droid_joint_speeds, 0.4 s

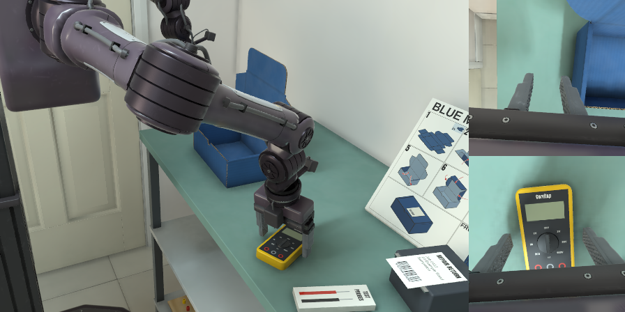R joints 84 81 -112 106 -51 -8 86, 418 -386 878, 18 9 -98, 43 -90 0, 95. L joints 102 52 -112 121 -67 -18 153, 474 191 996, 35 -1 -94, -4 -100 0, 35. Torso joints 800. Base. Camera -38 -1012 1470, 41 78 -46, 89 -45 4

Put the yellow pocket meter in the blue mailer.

[0.22, -0.03, -0.28, -0.01, 0.07, 0.02, 0.02, 0.14, 0.01, 0.00, 0.00, 0.00, -0.01, 0.01, 0.00, 0.68, -0.003, 0.000, 0.000, 0.000]
